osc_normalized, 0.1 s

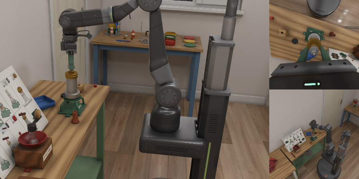R 522 -20 232, 0 0 -100, -34 94 0, 42. Base. Camera 89 1390 737, 8 -92 -39, -99 -11 5

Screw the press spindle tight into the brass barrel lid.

[0.000, 0.000, 0.000, 0.001, 0.000, 0.353, 0.24, 0.000, 0.000, 0.000]
